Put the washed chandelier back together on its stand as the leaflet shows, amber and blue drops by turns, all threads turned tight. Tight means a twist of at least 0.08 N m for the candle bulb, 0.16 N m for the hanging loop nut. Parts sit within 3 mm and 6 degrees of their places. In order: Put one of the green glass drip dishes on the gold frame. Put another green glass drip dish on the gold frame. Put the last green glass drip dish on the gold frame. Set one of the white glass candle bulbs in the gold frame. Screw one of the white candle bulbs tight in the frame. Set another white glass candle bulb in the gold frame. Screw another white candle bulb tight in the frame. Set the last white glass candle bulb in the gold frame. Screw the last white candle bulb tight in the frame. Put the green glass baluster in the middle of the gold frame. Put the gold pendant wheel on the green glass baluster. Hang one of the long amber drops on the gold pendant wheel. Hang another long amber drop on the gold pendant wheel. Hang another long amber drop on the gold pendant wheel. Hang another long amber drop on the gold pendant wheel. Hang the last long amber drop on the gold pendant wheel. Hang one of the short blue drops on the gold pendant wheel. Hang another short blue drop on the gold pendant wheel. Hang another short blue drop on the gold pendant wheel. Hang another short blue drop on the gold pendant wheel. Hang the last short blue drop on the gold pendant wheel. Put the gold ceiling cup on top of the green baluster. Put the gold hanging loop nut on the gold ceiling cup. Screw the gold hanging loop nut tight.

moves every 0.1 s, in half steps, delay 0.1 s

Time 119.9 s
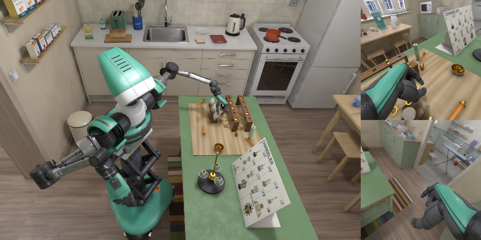C542 R461722377521597514554500416042t515508624i515586625m506544574r490540566l479539559e365720398 L584782583482587454406500535002t515465624i516440626m506457573r490460565l479461559e491717618

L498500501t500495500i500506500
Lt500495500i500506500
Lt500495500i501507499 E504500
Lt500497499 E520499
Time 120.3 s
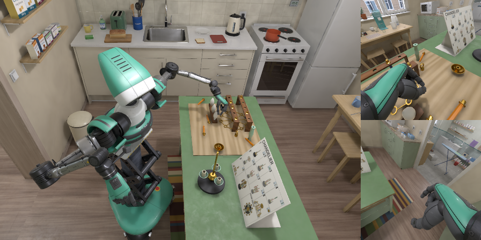C542 R461721377521597514554500416042t515508624i515586625m506544574r490540566l479539559e365720399 L584782584482587454406500535000t515460624i516446626m506456574r490460566l479461559e491717618

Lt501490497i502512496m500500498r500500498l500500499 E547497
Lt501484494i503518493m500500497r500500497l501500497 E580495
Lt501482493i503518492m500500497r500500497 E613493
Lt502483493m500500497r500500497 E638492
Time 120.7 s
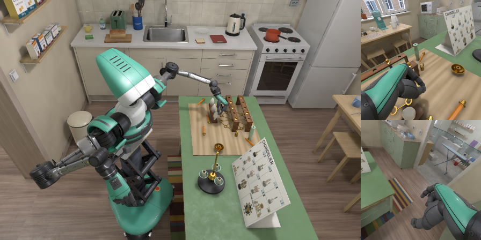C542 R461721377521597514554500416042t515508624i515586625m506544574r490540566l479539559e365720399 L584782584482587453406500535000t515458624i517449625m506456571r490460563l479461557e491717618

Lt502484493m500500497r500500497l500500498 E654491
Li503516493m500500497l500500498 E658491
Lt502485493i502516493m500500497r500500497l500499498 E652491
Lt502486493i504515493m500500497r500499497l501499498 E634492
